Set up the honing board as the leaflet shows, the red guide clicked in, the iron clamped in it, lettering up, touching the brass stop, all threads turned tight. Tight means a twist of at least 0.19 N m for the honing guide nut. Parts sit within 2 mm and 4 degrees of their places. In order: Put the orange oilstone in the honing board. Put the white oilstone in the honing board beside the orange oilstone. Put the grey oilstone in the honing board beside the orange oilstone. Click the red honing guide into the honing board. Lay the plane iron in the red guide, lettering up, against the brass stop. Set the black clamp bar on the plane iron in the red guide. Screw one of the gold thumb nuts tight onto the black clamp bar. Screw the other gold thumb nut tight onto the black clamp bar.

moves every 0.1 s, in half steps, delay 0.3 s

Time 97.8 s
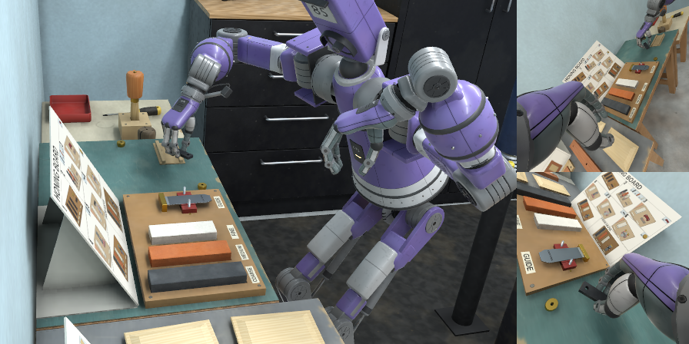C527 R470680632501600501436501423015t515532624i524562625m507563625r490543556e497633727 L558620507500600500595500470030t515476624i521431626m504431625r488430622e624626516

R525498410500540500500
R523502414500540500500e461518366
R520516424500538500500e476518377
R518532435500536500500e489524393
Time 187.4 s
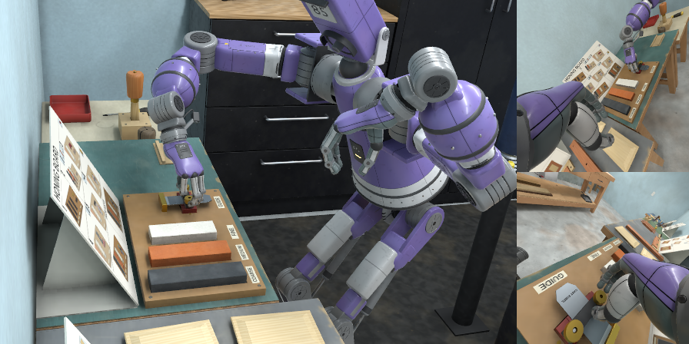C527 R480691590500600500564500423033t515523624i524571625m506571625r490540566e477627679 L558620507500600500595500470030t515476624i521431626m504431625r488430622e624626516

R500502500502384501500e524494380
R500500500502382504500
R498498499502386504500e535490403
R500500500502384504500
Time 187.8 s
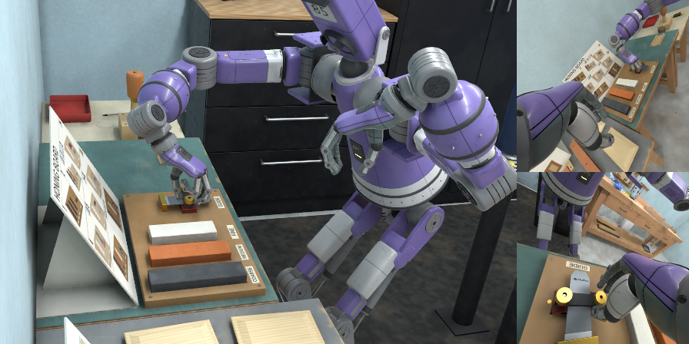C527 R481691590501600499600499503032t515523624i524571625m506571625r490540566e479631653 L558620507500600500595500470030t515476624i521431626m504431625r488430622e624626516

R497500501502386504500e530484438
R497500501502382504500
R497498501502388504500e516474472
R497500501502424504500
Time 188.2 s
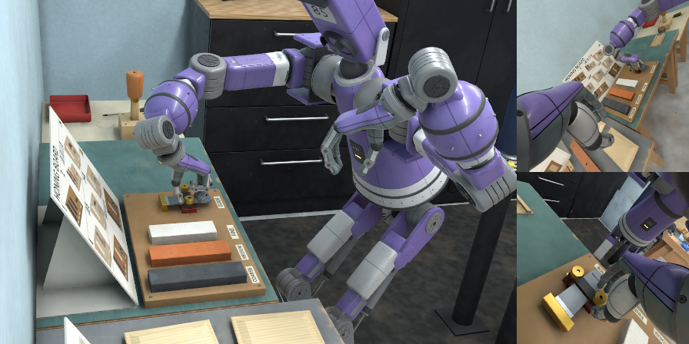C527 R481691590501600499575500567032t515523624i524571625m506571625r490540566e484630640 L558620507500600500595500470030t515476624i521431626m504431625r488430622e624627516

R497498501502468504500
hold
hold
Rt500503500i500498500m500498500
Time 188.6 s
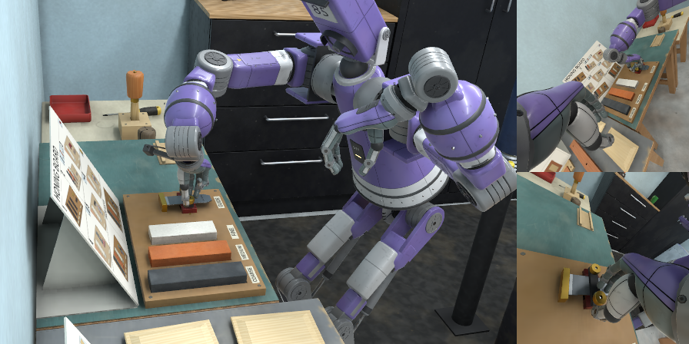C527 R481691590501600500520500598032t515523624i524571625m506571625r490540566e488626634 L558620507500600500595500470030t515476624i521431626m504431625r488430622e624626516

Rt500505500i500492500m500492500
Rt500505500m500495500
Rt499505500m500495500
Rt499505500i500496500m500495500
Rt500503499i500498499m500498499
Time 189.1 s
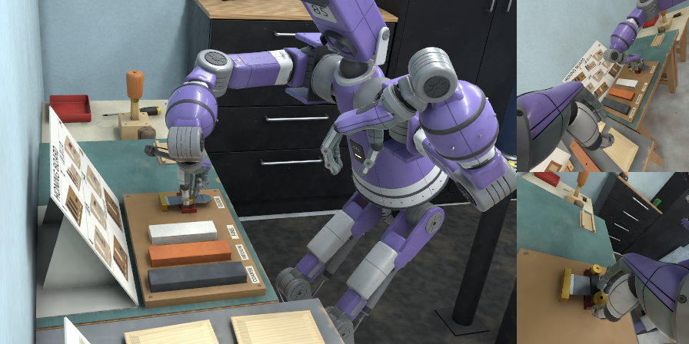C527 R481691590500600500519500598024t516527625i524566626m506566626r490540566e488626634 L558620507500600500595500470030t515476624i521431626m504431625r488430622e624626516

R500502500500502500500t501507498i499497499m500497498r500500497
R500502500500514500500
R500502500500532500500t501508498i499496499m500496499r500500497
R500502500497564501500r500500497
R500502500497592501500t501506498r500500497e486516520
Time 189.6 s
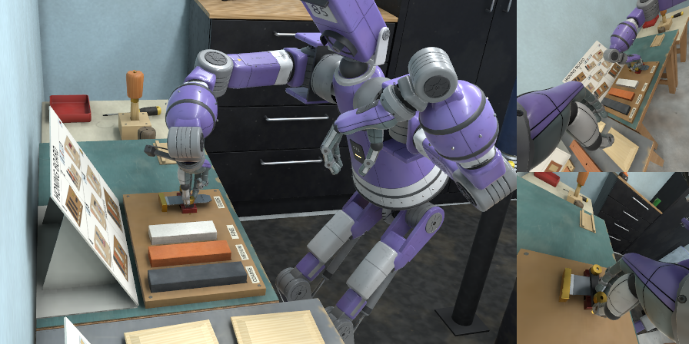C527 R481691590500600500521500598019t515529624i524562625m507563625r490540564e488626633 L558620507500600500595500470030t515476624i521431626m504431625r488430622e624626516

R500502500500610500500t501507498r500500497
R500502500500610500500m499495498e474508548
R500502500498610499500r500501498
R498502499498614499500
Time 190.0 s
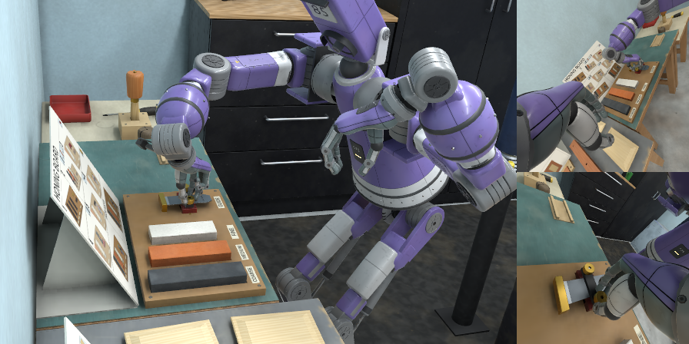C527 R481691590499600500558501582018t515529624i524562625m507564625r490541561e486629636 L558620507500600500595500470030t515476624i521431626m504431625r488430622e624626516

R498502499498612499500e469498598
R498502499498614499500t500507499m500496499r500501499
R498500499497608501500
R498500499497600501500e490484600
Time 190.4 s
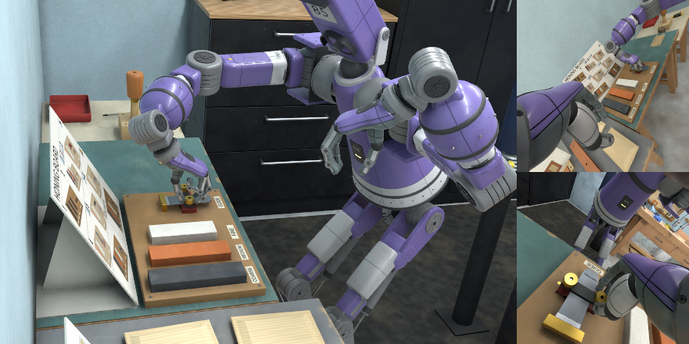C527 R481691590500600500600500508018t516529624i524562625m506563625r490541558e479630654 L558620507500600500595500470030t515476624i521431626m504431625r488430622e624626516

R498502499497594501500
R498502499498586499500
R498502499498582499500e503468556
R498502499499576502500
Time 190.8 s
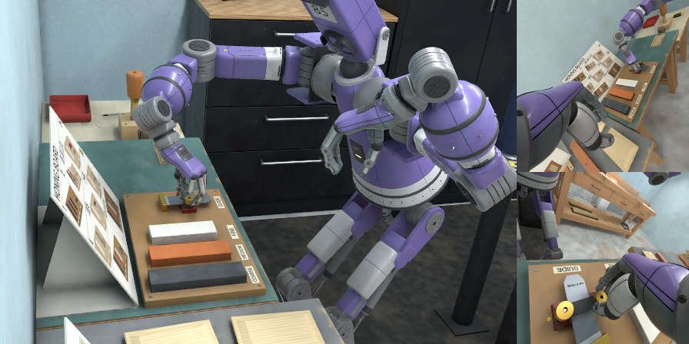C527 R481691590500600500579501438018t516529624i524563625m506563625r490542557e476627673 L558620507500600500595500470030t515476624i521431626m504431625r488430622e625626516

R497502501499570502500
R497502501500568500500e511430505
R499502502500564500500e510442500
R500502500500560500500e504476501
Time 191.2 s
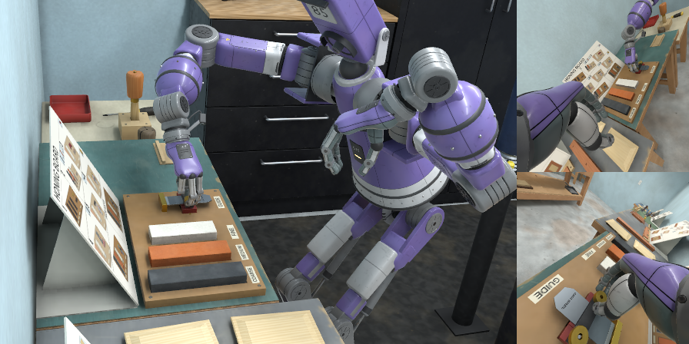C527 R481691590499600500533501406018t516529625i524562625m506562625r490542557e477619682 L558620507500600500595500470030t515476624i521431626m504431625r488430622e624627516

R500502500500558500500e498512506
R500502500500558500500
R498502499500558500500
R498502499500560500500
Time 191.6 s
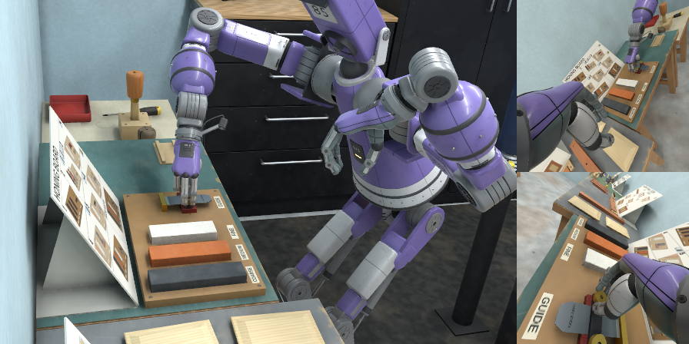C527 R481691590500600500490500400018t515529625i524562625m506562625r490542557e478613682 L558620507500600500595500470030t515476624i521431626m504431625r488430622e624626516

R497500501500564500500
R497500501499570502500e496508463
R500502500500582500500
R498500499500596500500e499506420
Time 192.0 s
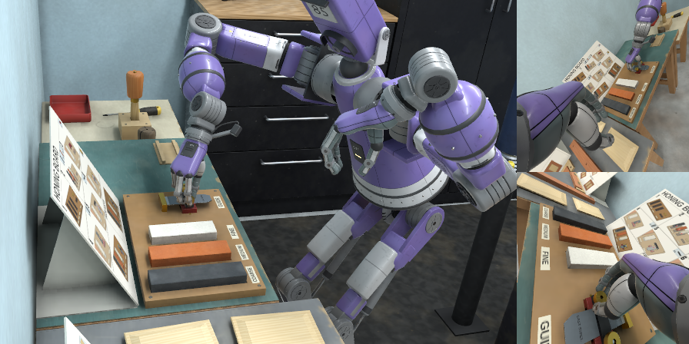C527 R481691590500600500451500413018t515529625i524562625m506562625r490542557e478617680 L558620507500600500595500470030t515476624i521431626m504431625r488430622e624626516

R498502499500608500500t499508498m500497499
R500502500502612501500e512504394
R500500500502610501500e517504400
R500500500502610501500e522510408
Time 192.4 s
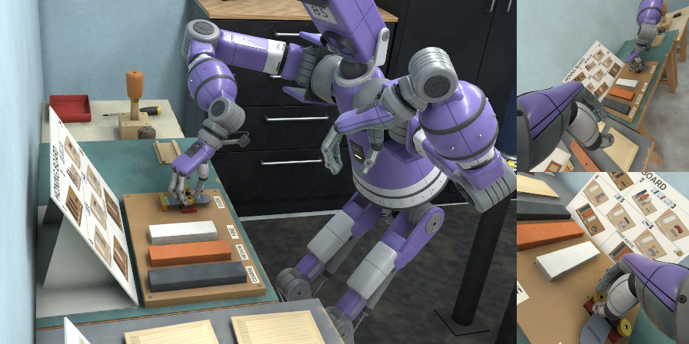C527 R481691590500600499410500457018t515529625i524562625m506562625r490542557e477619666 L558620507500600500595500470030t515476624i521431626m504431625r488430622e624627516

R500502500500614500500e526514413
R499502502500614500500e528504424
R500500500501612498500e527504436
R500500500503606499500e528498442
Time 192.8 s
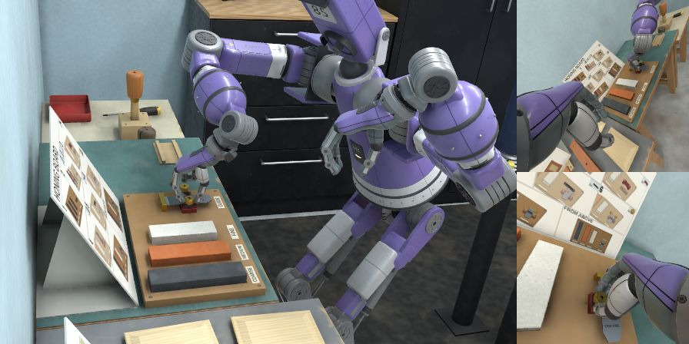C527 R481691590500600499403500523018t514529625i524562625m506562625r490542557e480620651 L558620507500600500595500470030t515476624i521431626m504431625r488430622e624626516

R500500500502572501500t502508498
hold
R502500501500504500500
R500500500
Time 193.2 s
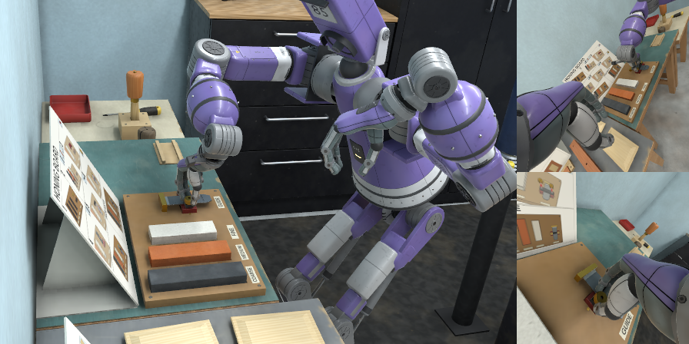C527 R481691590500600500455500589018t514529625i524562625m506563625r490542557e487620636 L558620507500600500595500470030t515476624i521431626m504431625r488430622e624627516

hold
Rt501506499i500497500m500497499
Rt501502500i500499500m500499500
R500498500t500499500i500500499m500501500
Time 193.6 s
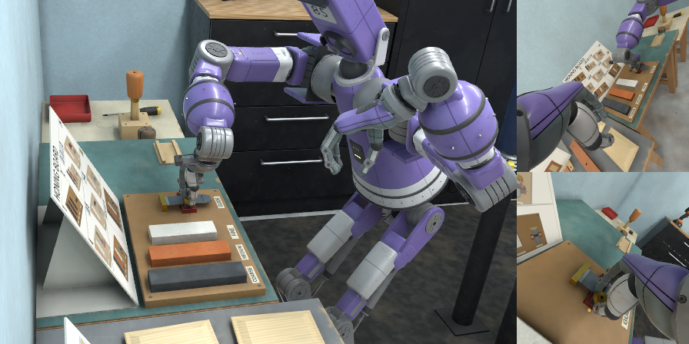C527 R481691590500600500460499592018t514529624i524562625m506563625r490542557e487621636 L558620507500600500595500470030t515476624i521431626m504431625r488430622e624627516

Rt500499500i500501500m500501500
R500498500498496499500t500498500i500502500m500502500
R500498500498460499500t500498500i500503500m500502500e494482515
R499498502500416500500t500495500i500505500m500506500r500500501
R500500500502388501500i500506500r500499504e486458546
R500500500500382500500r500498506
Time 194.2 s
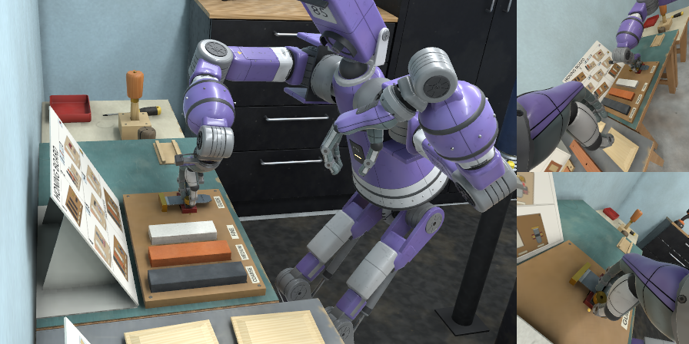C527 R481691590500600500456500590023t514527625i524564625m506565626r490542557e487620636 L558620507500600500595500470030t515476624i521431626m504431625r488430622e624627516

R500500500500384500500t501500500r500499505e479464573
R499500502500382500500r500499504
R500500500500382500500e479476597
R502500501498384499500r500500502
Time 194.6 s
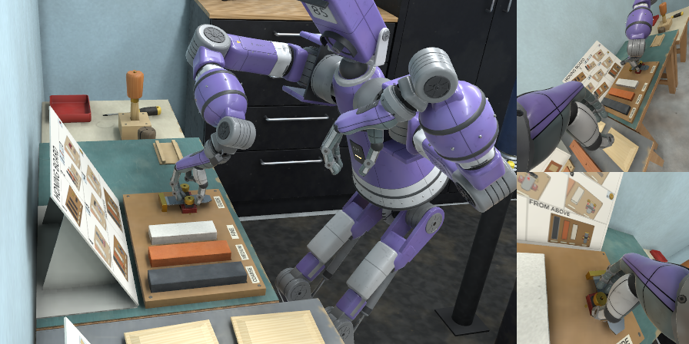C527 R480691590500600500403500525033t514522625i524570625m506570626r490541563e483612648 L558620507500600500595500470030t515476624i521431626m504431625r488430622e624627516

R502500501498384499500e488492606
R500498500498388499500
R497500501500400500500e496512580
R497500501498418499500e497522561
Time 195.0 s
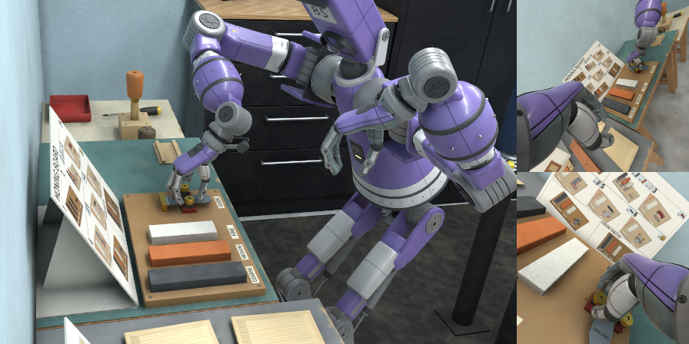C527 R481691590500600500416500446032t515523625i524570625m506571626r490540566e479609668 L558620507500600500595500470030t515476624i521431626m504431625r488430622e624627516

R497500501499430497500e499516540
R496498499499436497500e499516526
R496500499500438500500
R498500499498438499500e497520508
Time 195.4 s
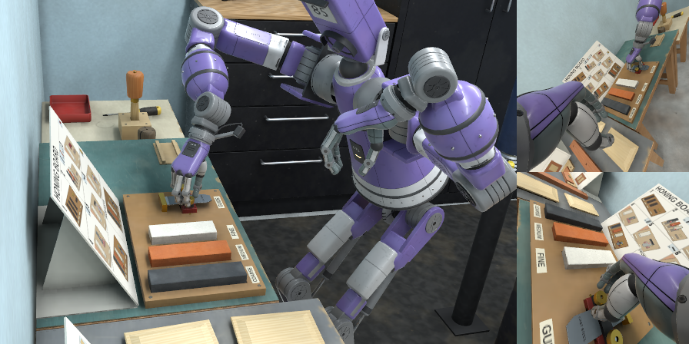C527 R481691590500600501464500407032t515523625i524570625m506571626r490540566e479611680 L558620507500600500595500470030t515476624i521431626m504431625r488430622e624626516

R498500499500438500500e492548512
R498502499500434500500
R497500501500422500500e491572492
R500500500500408500500
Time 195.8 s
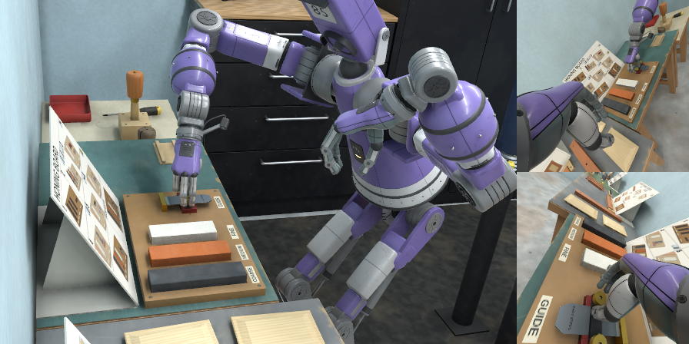C527 R481691590500600501507501400032t515523625i524570625m506571626r490540566e478616683 L558620507500600500595500470030t515476624i521431626m504431625r488430622e624627516

R503500499500396500500
R501500498500388500500e499534417
R501502498500384500500
R501500498500382500500e512512384
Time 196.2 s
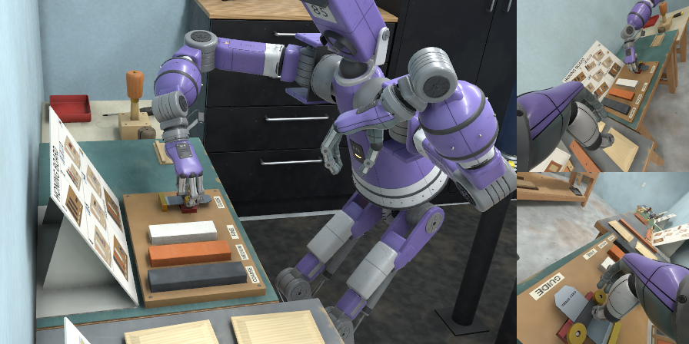C527 R480691590499600500563501423032t515523625i524570625m506571626r490540566e476629677 L558620507500600500595500470030t515476624i521431626m504431625r488430622e624626516

R500500500502380501500e520500378
R500500500503380502500e529488379
R500500500503380502500
R500500500502380504500e536486408
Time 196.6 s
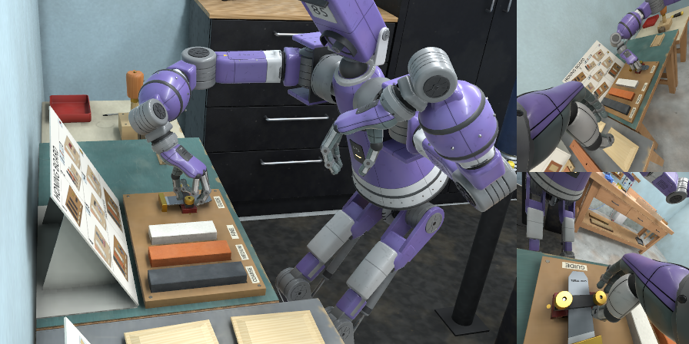C527 R481691590500600499599499483032t515523625i524570625m506571626r490540566e477632662 L558620507500600500595500470030t515476624i521431626m504431625r488430622e624626516

R498500499502380504500
R497498501502382504500
R497500501502410504500e515486471
R497498501502454504500
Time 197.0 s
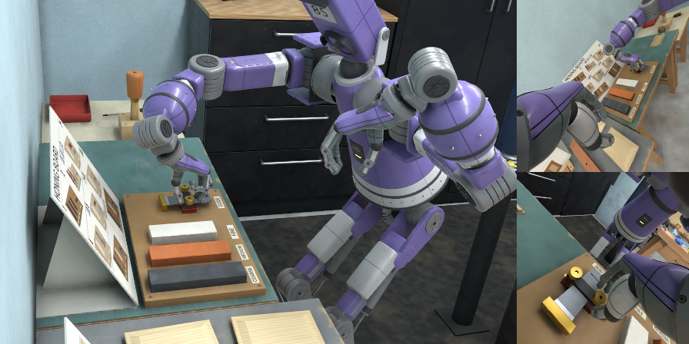C527 R481691590501600499572500569032t515523625i524570625m506571626r490540566e485630638 L558620507500600500595500470030t515476624i521431626m504431625r488430622e624626516

hold
R497500501501498503500
hold
Rt500502499m500498499
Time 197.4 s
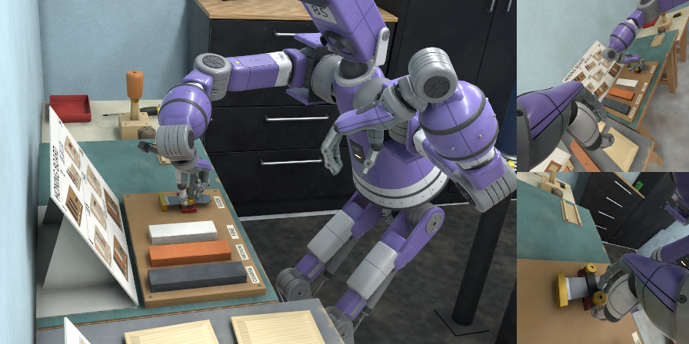C527 R481690590501600500538500592032t515523625i524570625m506571626r490540566e487628634 L558620507500600500595500470030t515476624i521431626m504431625r488430622e624627516

Rt500507499i500494500m500493499
Rt500511500i500488500m500489500
Rt500504499i499498499m500498499
Rt501514496i499496498m500495497r500500498
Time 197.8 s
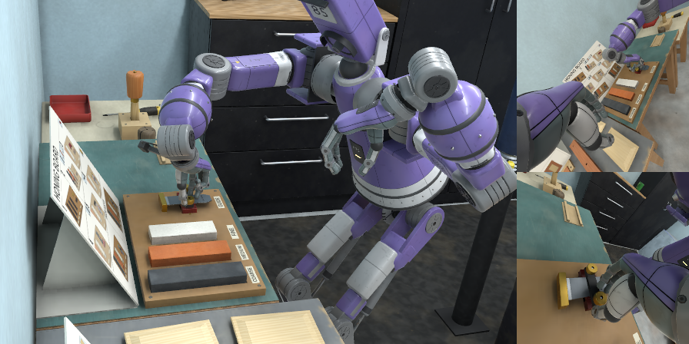C527 R481691590500600500538500592028t515526624i524569625m506568625r490540566e487628634 L558620507500600500595500470030t515476624i521431626m504431625r488430622e624627516

Rt503525490i498491496m500490494r500500497
R500500500t503525491m499489496r500500497
Rt503526489i498489496m499488495r500500497
R502500501t503527489i498488496m499487495r500500497
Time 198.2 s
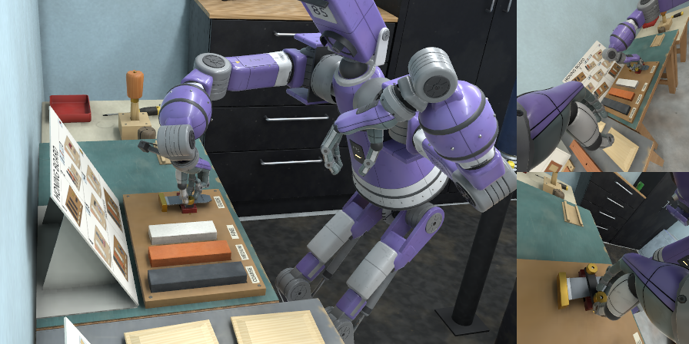C527 R480691590500600500538500592017t515531623i524563624m506564624r490541564e487628634 L558620506500600500595500470030t515476624i521431626m504431625r488430622e624627516

R502502501t503528488i498487496m500486494r500500497
Rr500500497
R502504501500526500500r500501497
R500504500500568500500e493512514
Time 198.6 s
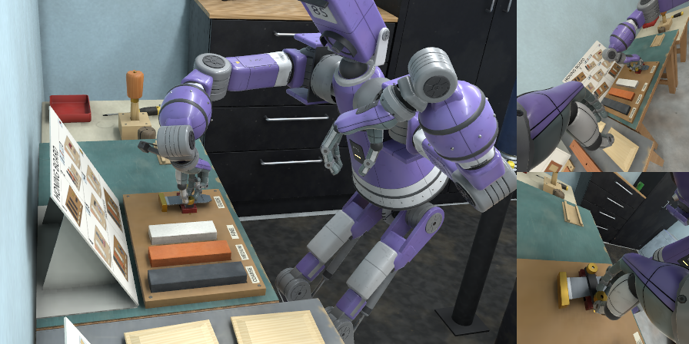C527 R480691590500600500538500592016t516532623i523563624m505563624r490541560e487628634 L558620507500600500595500470030t515476624i521431626m504431625r488430622e624627516

R499504502500600500500
R500504500498612499500t502529488r500501498
R502504501498614499500e466512574
R500504500498614499500
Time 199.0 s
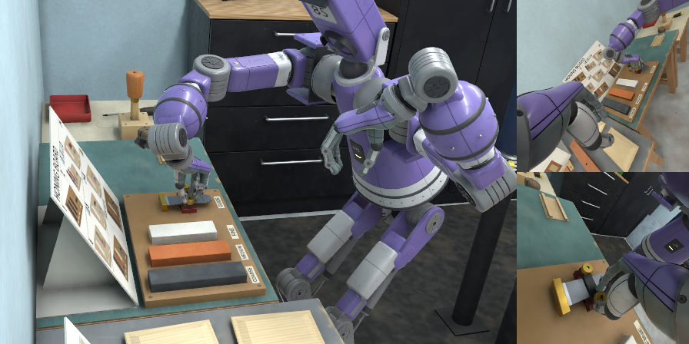C527 R480691590499600500570500571016t516532623i523563624m506563624r490542557e486630637 L558620507500600500595500470030t515476624i521431626m504431625r488430622e624626516

R500502500500612500500e469498598
R501502498498612499500
R501502498498608499500e481492608
R501502498498602499500
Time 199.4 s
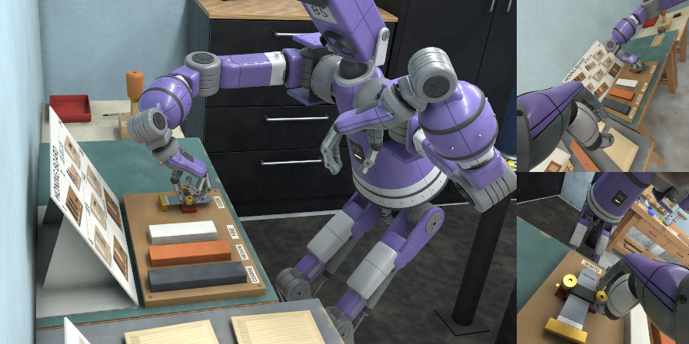C527 R480691590499600500600501501016t515532623i524563624m506563624r490542556e479632653 L558620507500600500595500470030t515476624i521431626m504431625r488430622e624627516

R499502497498596499500e495480589
R499502497498590499500
R499502497497580501500
R499502497499576502500e505462542
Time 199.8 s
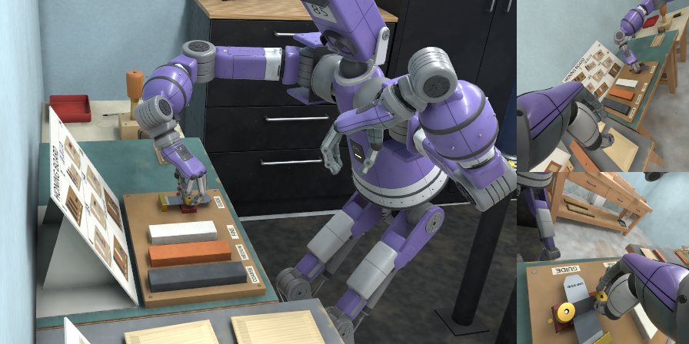C527 R481691590500600501575501434016t515532624i524562624m506563624r490542556e476629673 L558620507500600500595500470030t515476624i521431626m504431625r488430622e624626516

R498502496500574500500
R497504498498572499500
R497504498497568501500
R498504499500560500500m500487495r499501500
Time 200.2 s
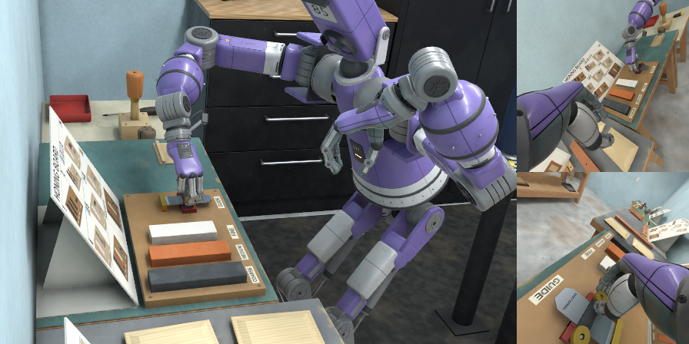C527 R481691590500600501530501405016t515532624i523562624m506563624r490542556e477622682 L558620507500600500595500470030t515476624i521431626m504431625r488430622e625626516

R498502499500558500500e502490501
R497504498500558500500
R497502498499556502500
R497502498501554503500
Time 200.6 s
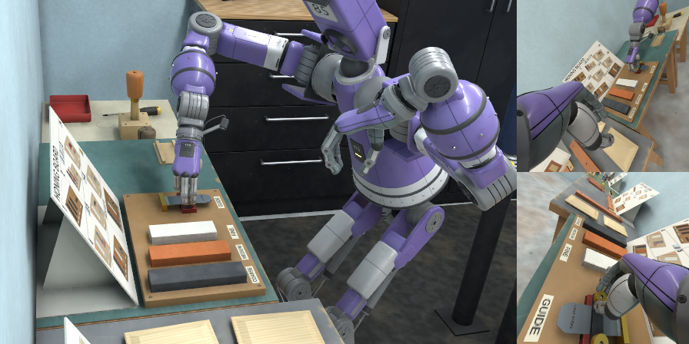C527 R481691590500600500486500401016t514532624i524562624m507563625r489543556e478615683 L558620507500600500595500470030t515476624i521431626m504431625r488430622e625626516

R495502497502550501500
R495502497500552500500
R496502499500556500500t506529488m498486494e497506466
R496502499502558501500
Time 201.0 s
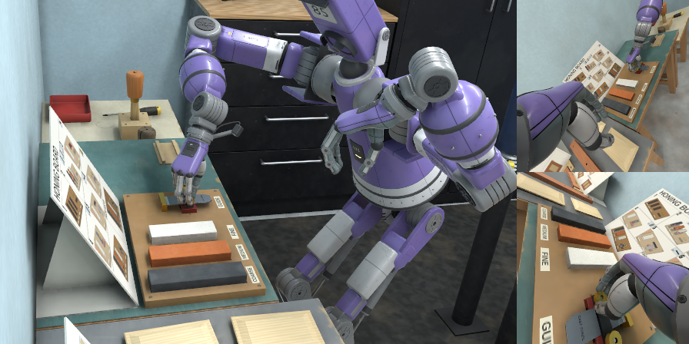C527 R481691590500600500455500411016t513532623i524562624m507563625r489543556e478618683 L558620507500600500595500470030t515476624i521431626m504431625r488430622e624627516

R496502499502558501500
R496502499502560501500
R494502501501560503500t507529487e501504445
R494502501502560501500
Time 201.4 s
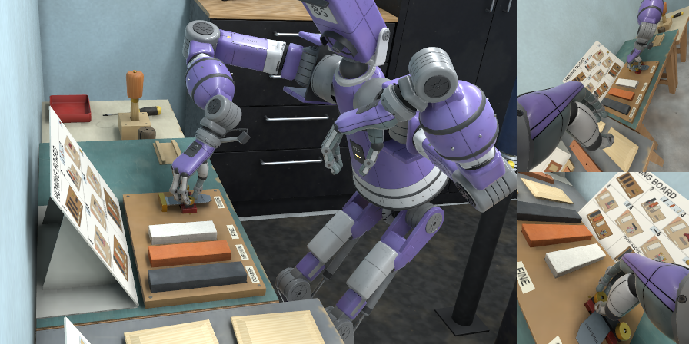C527 R481691590501600499422500438015t513532624i523561624m505563625r489543556e477620674 L558620507500600500595500470030t515476624i521431626m504431625r488430622e624627516

R494502501502560501500
R494502501502560501500e507508444
R494502501502560501500e511494442
R496502502502560501500t509529488
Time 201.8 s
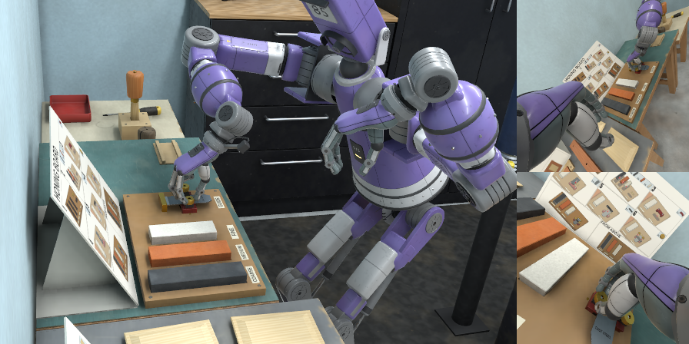C527 R481691590501600499403500474015t512532623i524561624m505563625r489543556e477621664 L558620507500600500595500470030t515476624i521431626m504431625r488430622e624626516

R496502502502560501500
R496502502503560499500e512510455
R498502503503548499500
Rt512530488
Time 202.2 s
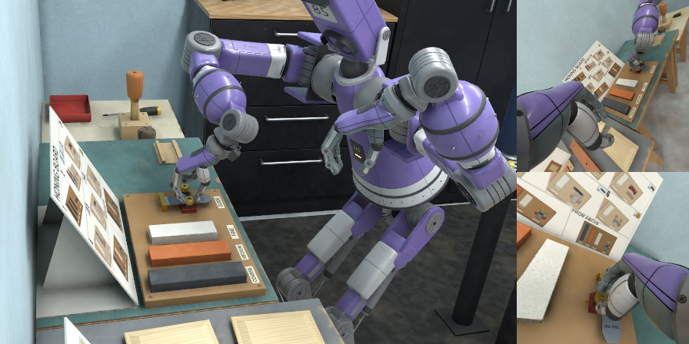C527 R481691589500600499401500515015t511532623i524561624m505564625r489543556e479621653 L558620506500600500595500470030t515476624i521431626m504431625r488430622e624626516

R497502505502508501500
hold
Rt513528488
R498502503502496501500t507514496i499495498m500493497
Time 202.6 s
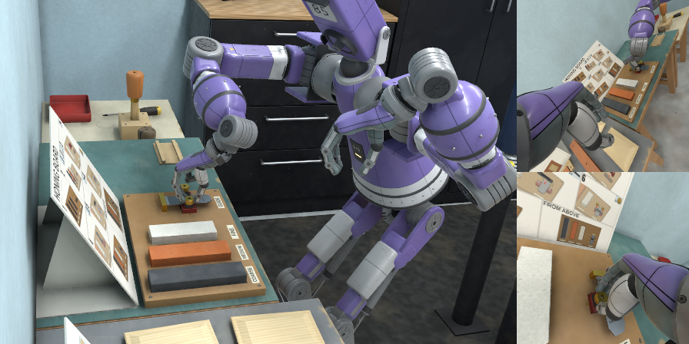C527 R481691589500600499406500534015t510532623i524561624m505564625r489543556e481622649 L558620506500600500595500470030t515476624i521431626m504431625r488430622e625626516

R498502503502488501500t499500500i500501500m500500501
R498502503501482498500t500499500m500501500
R498502503501482498500t500499500i500502500m500502500
Rt500499499i500502500m500502499
R499500502502496501500t500498500i500503500m500504500
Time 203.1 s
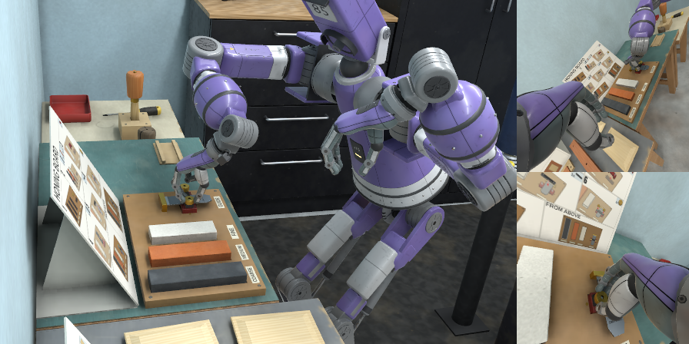C527 R481691590499600499404500529018t510530624i524562624m505565626r489543556e480622650 L558620507500600500595500470030t515476624i521431626m504431625r488430622e625626516

Rt502493500i499507500m500505500r500498504
Rt504493501i499506501r500499505
Rt504496501m501502500r501499505
R500492500r501499505
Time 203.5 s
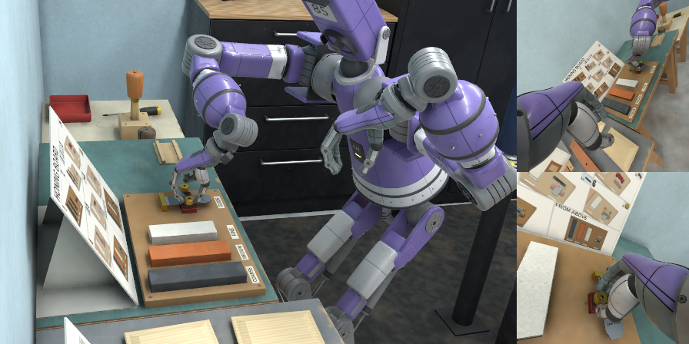C527 R481691590500600500403500522024t510527623i524565624m505568625r489543556e480622651 L558620507500600500595500470030t515476624i521431626m504431625r488430622e625626516

R500482500t501501500r500499505
R500474500t501501500r500499504
R500474500
R500480500
